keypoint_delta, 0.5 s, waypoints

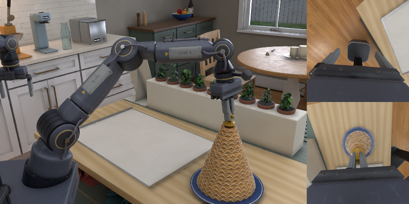R 234 446 953, 11 98 -13, -74 0 -67, 10. L -610 453 1277, 0 100 0, 100 0 8, 110. Base. Camera 728, -2 37 93, 100 4 0

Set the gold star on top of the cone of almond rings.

R500508500515500513485500487 L500499499500500501500501501 B500500500
